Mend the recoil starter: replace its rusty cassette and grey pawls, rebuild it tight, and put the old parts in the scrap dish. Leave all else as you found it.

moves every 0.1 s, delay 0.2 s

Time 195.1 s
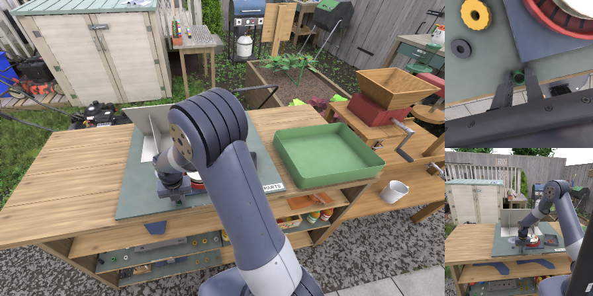C544 R458669347500600500598500521021e494545307

hold
R501493500
R502485501
R505472506
R508463511
R513458520
R518459528
R521463534
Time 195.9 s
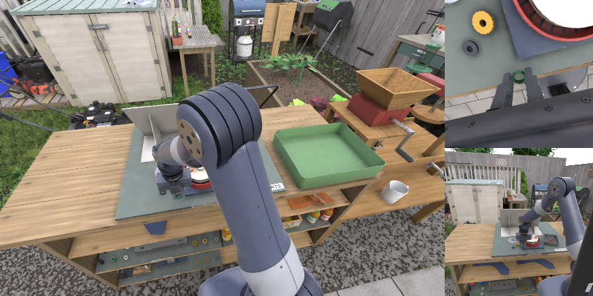C544 R460659350500600500598500521021e499541303

R523467537
R524474539
R523481538
R520490532
R516498525
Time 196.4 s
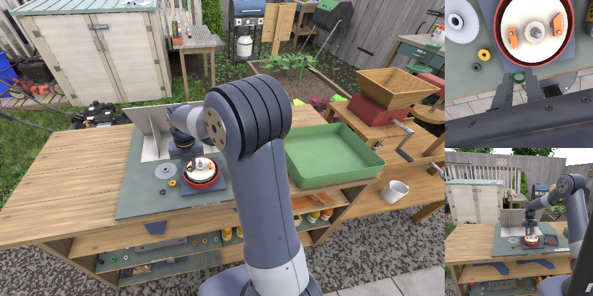C544 R471640368500600499598500520021e508539305

R510505515
R505507507
R502505501
hold
hold
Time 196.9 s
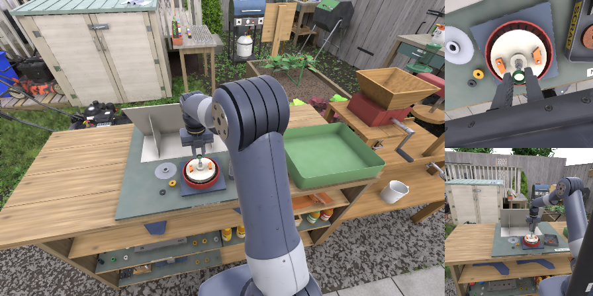C544 R478639380500600499598500520021e509542312

hold
hold
hold
R500499499
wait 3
R501504499
R501509499
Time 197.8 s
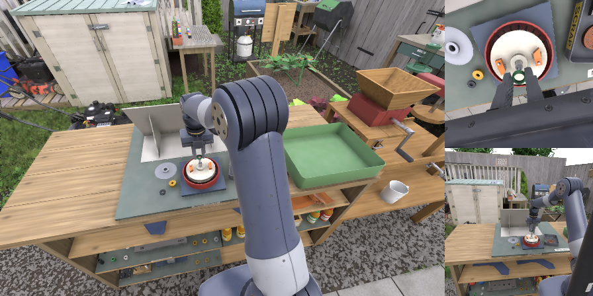C544 R477640380500600500598500520021e509542312

R501513500
R501514500
R501513500
R501510500
R501511499
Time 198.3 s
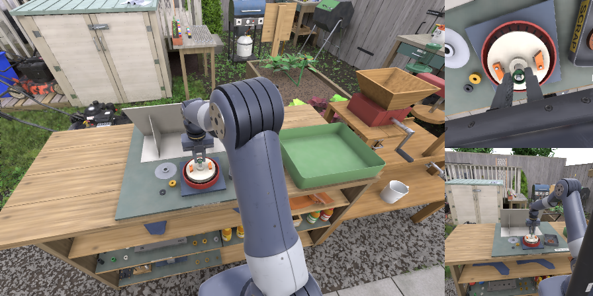C544 R477646380500600499598500520021e508543314

R501513499
R500511499
R500507499
hold
hold
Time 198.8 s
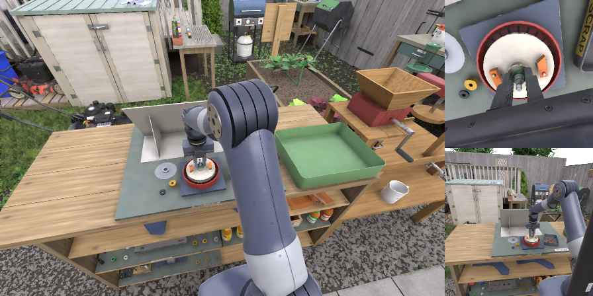C544 R477652380500600500598500520021e507545316

hold
R501499499500500500511
hold
hold
hold
R501496500
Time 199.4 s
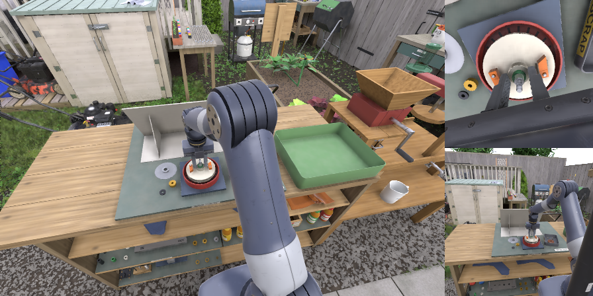C544 R477652380500600500598500521032e507545316

R501490500
R501481499
R501471499
R494471500500500501510
R482479503
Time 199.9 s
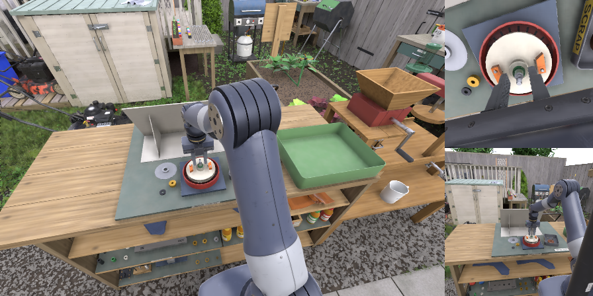C544 R477647380500600500598500520032e508544315

R468491506500500500500
R456502507
R451512508
R450519509
R454524508
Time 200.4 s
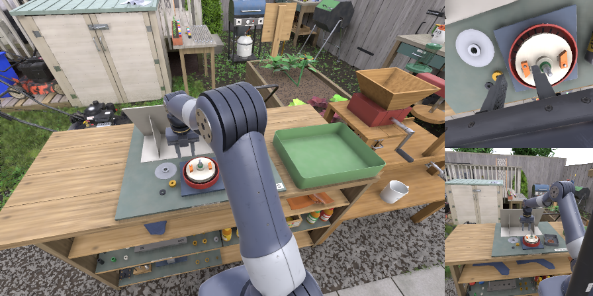C544 R462641383500600500598500520042e503546315

R459528507
R468528505
R478527503
R488521502
R495514501
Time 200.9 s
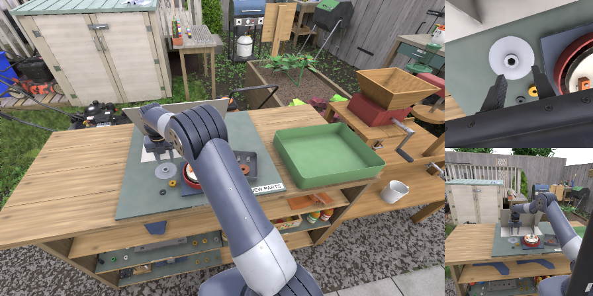C544 R440655387500600500598500520042e488562324

R500507499
R501503499
hold
hold
hold
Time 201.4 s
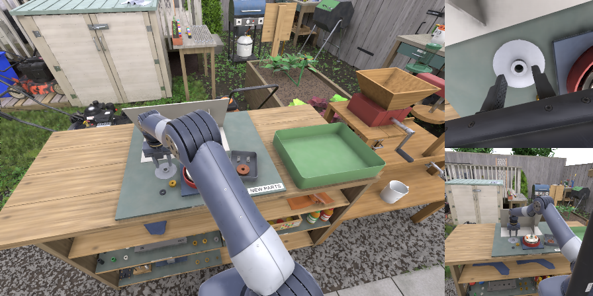C544 R437661387500600500598500520042e484566326

hold
hold
R502498499
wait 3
R501504499
R501510499
R501514499
R501515500
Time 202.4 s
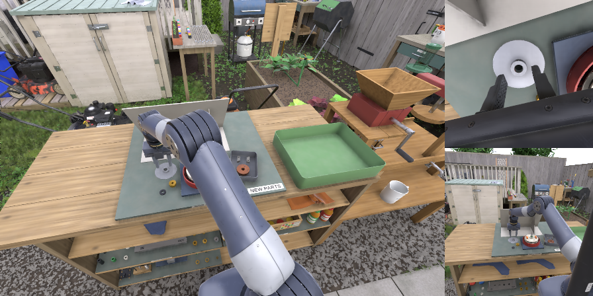C544 R437661387500600500598500520042e484567326

R501512500
R501507499
R501502499
hold
R501498500500500500460
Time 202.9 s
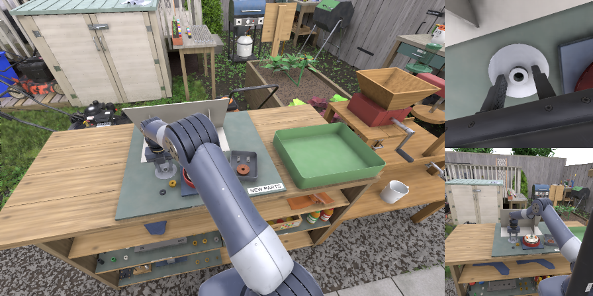C544 R437669387500600500598500520042e483570328

R501498500500500500460
R501499499500500500462
hold
hold
hold
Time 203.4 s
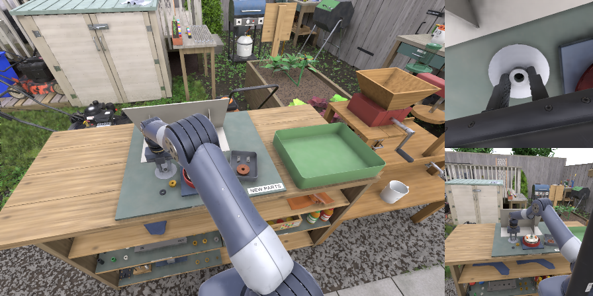C544 R437669387500600500598500520029e483570328

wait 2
R502494499
R502487499
R505474499
R510464498
R518459496
R525458494
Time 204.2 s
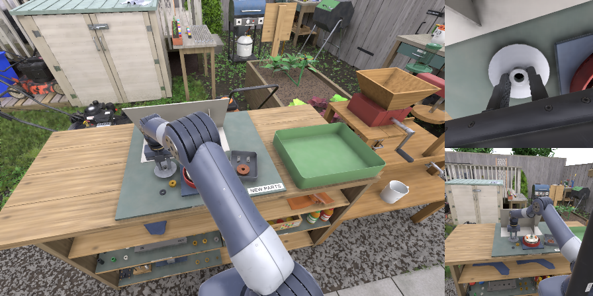C544 R438663387500600500598500520029e485567326

R533462493
R538467493
R542472492
R545476491
R545483491
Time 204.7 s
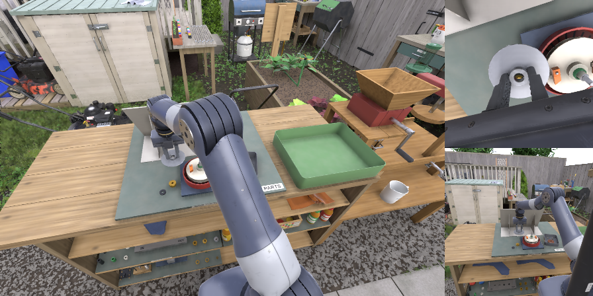C544 R452643385500600500598500520029e496552319

R542490492
R534499493
R525505495
R515507497
R507506498
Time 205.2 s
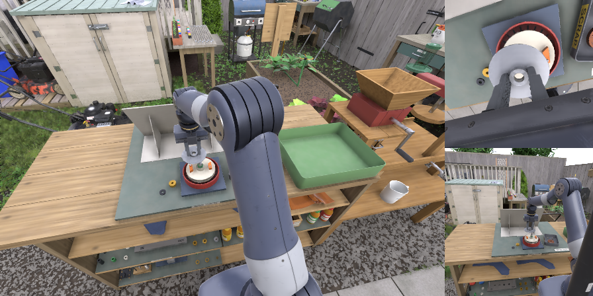C544 R474636380500600500598501520029e508542311

R502504499
hold
hold
hold
hold
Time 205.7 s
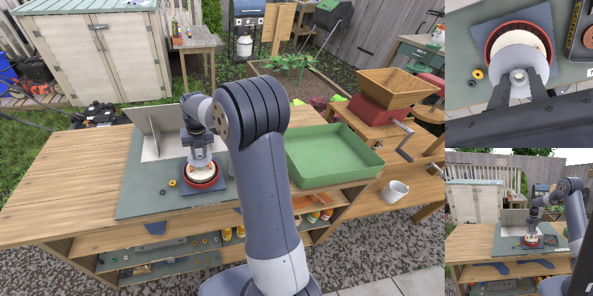C544 R478639380500600500598500520029e509541311

hold
hold
R500499499
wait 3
R501504500
R501510501501500500500
R501514501
R501515500
R501514500
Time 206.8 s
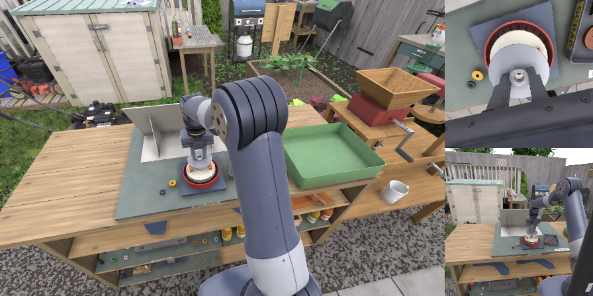C544 R477641380500600500598500520029e509542312

R501511500
R501508499
R501507500
R501503500
hold
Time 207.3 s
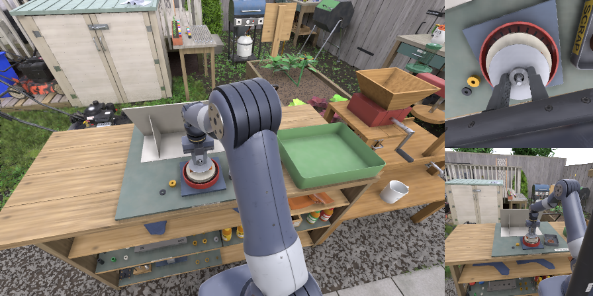C544 R477649380500600500598500520029e508544315

hold
R501501500500500500511
hold
hold
hold
R501495499
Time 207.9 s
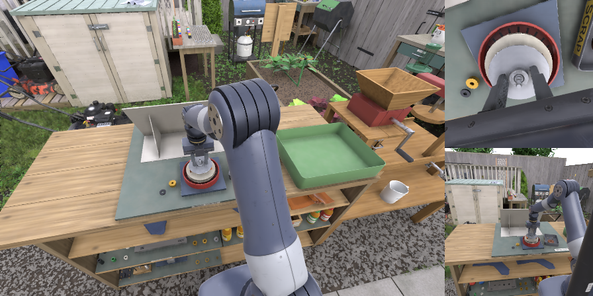C544 R478650380500600500598500520040e507545315

R501489499
R500482499
R498475498500501500500
R489475492500502500497
R475482485500504500500
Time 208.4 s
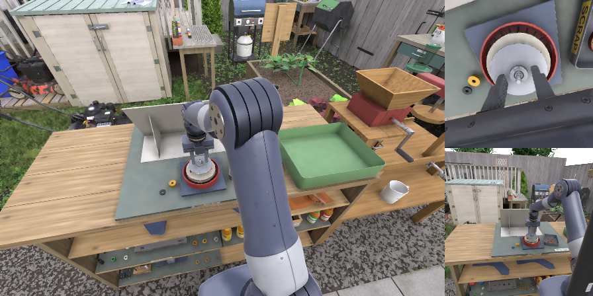C544 R477646380500600500598500520040e508543314

R463493479500506500500
R457503475500507500500
R455512473500508501500
R456518474500509501500
R460524477499508500500
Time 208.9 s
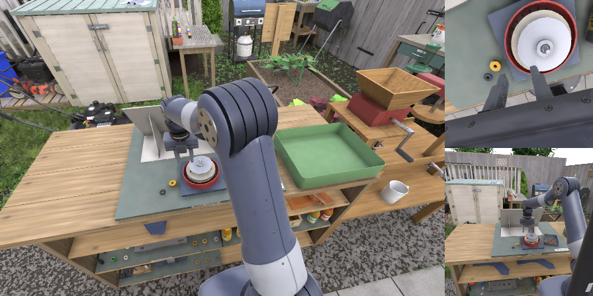C544 R462639372500600501599500512037e503542308

R465529480499507500500
R474530485500506501500
R484528490500505501500
R492523494500503501500
R497516497500502501500
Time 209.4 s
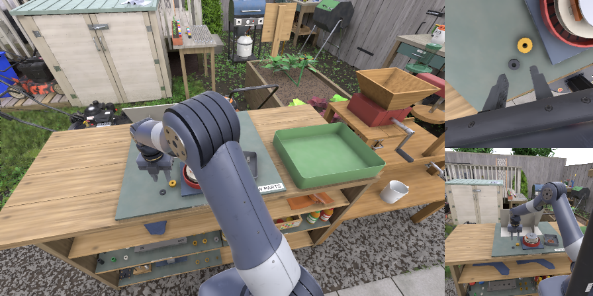C544 R442653361500600500600500498037e491548309

R500508499
hold
hold
hold
R502505500
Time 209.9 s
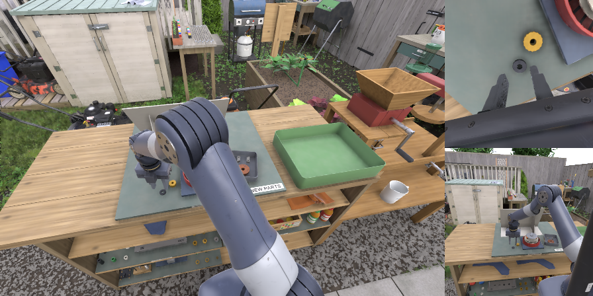C544 R440660359500600500600500494037e487551310

R502511500
R502516500
R502517500
R501513500
R501508499
hold
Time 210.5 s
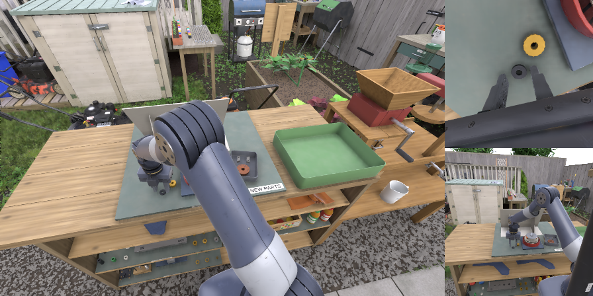C544 R440667360500600500600500494037e486553313

hold
R501499500500500500463
hold
hold
hold
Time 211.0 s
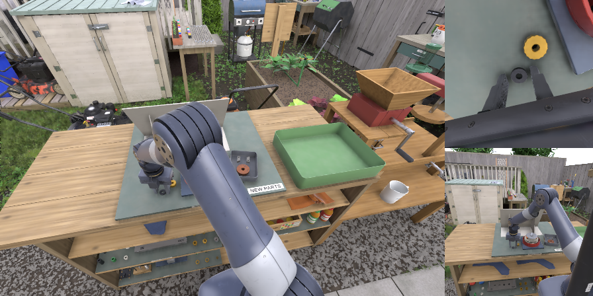C544 R440669359500600500600500494034e485555313

hold
hold
R501494499
R502487500
R506476502
R512467505
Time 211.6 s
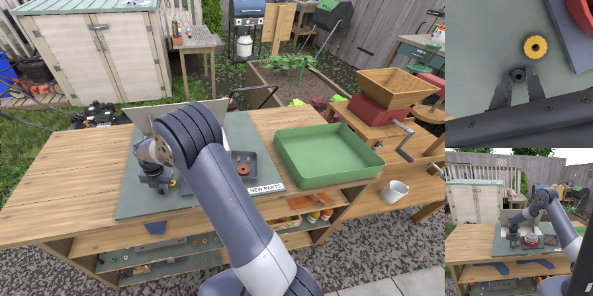C544 R440668359500600500600500494024e485554313

R520462509
R527462513
R533466516
R536469518
R539473520
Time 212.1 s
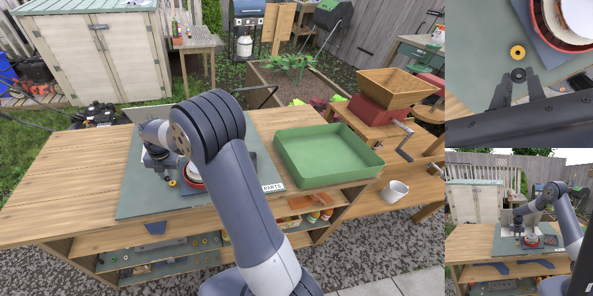C544 R449650364499600500600501494024e494546309

R540477521
R539483520
R536488518
R530495515
R523502512
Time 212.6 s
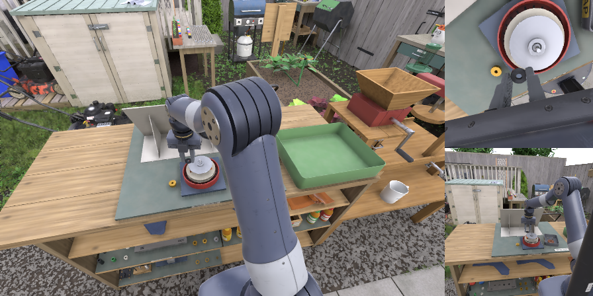C544 R469638375499600500600501494024e506541309

R514506507
R506507502
R502504500
hold
hold
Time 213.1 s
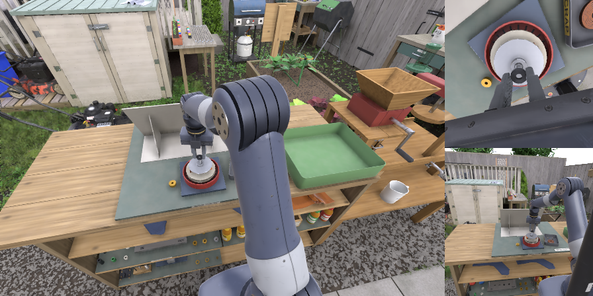C544 R478640380500600500600500494024e509541311

hold
R500503499
R500507499
R501511499
R501513500501500500500
R501512500
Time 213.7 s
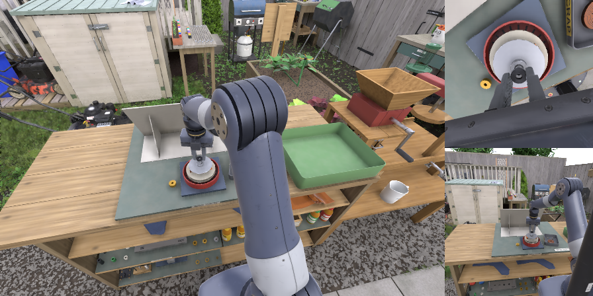C544 R477642380500600500600500494024e509542312

R501509499
R501504499
hold
hold
R500500499500500500512
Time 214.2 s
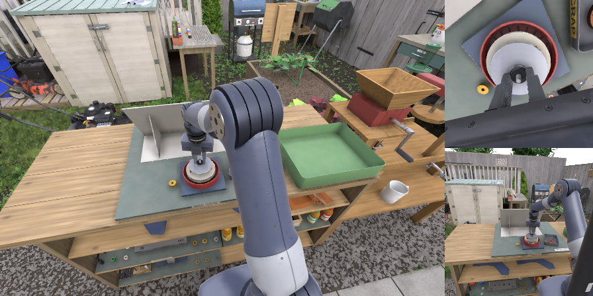C544 R478647380500600500600500494024e508543314

hold
hold
hold
R501495500
R501489500
R499483498500497500500
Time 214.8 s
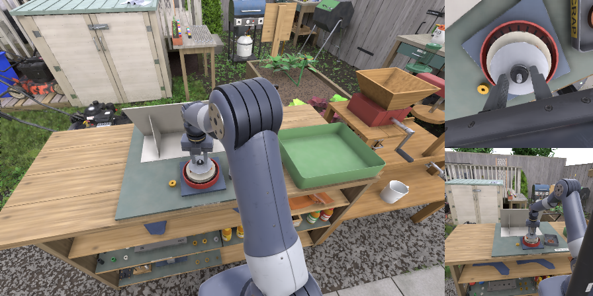C544 R477647380500600500600500494036e508543314

R496479496500493500500
R490481494500488500506
R483488492500484500500
R479495491500482500500
R479501491500482500500
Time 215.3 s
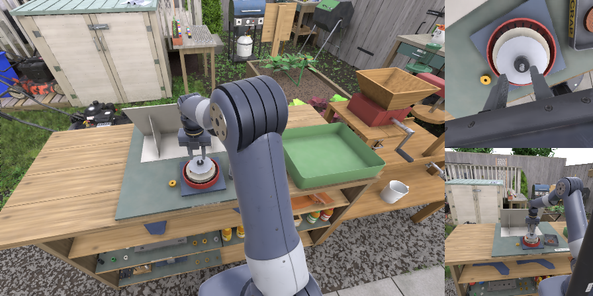C544 R475639379500600500600500504039e508541311

R480504491500482500500
R482505492500482500500
R483506492500482500500
R483508492500482500500
R484510493500482501500
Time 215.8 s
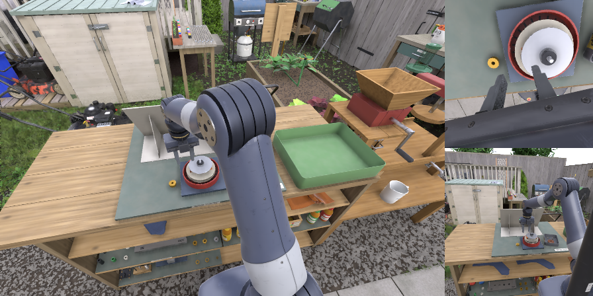C544 R464639374500600500593500537042e504542310

R485511493500482501500
R486512493500482500500
R487514493500481500500
R488516494500482500500
R490518495500482500500
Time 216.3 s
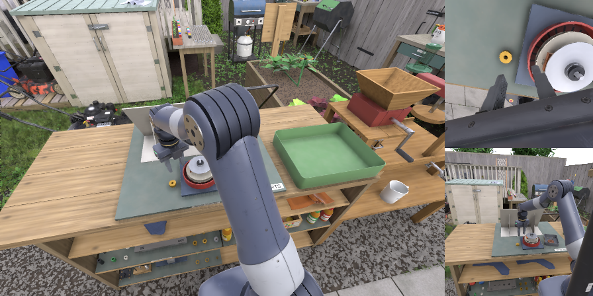C544 R455645371500600500575500566042e498545310

R491520496500483500500
R494521497500484500500
R497519498500487500500
R499513499500491501500
R500507499500495501500
